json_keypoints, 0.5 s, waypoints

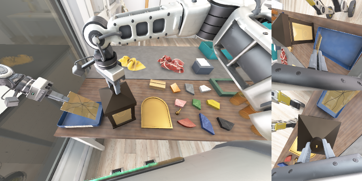R 382 24 1048, 0 -1 -100, 82 57 0, 35. L 421 267 975, -11 -64 -76, 13 75 -65, 2. Base. Head -11 50. Camera 115 -15 1339, 62 -13 -77, -20 -98 0
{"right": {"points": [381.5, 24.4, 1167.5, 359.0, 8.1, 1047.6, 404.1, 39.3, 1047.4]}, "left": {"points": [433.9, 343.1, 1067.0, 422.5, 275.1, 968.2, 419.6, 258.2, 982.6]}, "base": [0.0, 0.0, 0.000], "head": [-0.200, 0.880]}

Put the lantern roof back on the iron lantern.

{"right": {"points": [381.1, 24.8, 1160.1, 362.7, 11.4, 1040.1, 399.6, 36.8, 1040.0]}, "left": {"points": [433.6, 342.7, 1067.6, 422.2, 274.2, 969.3, 419.4, 259.1, 982.1]}}
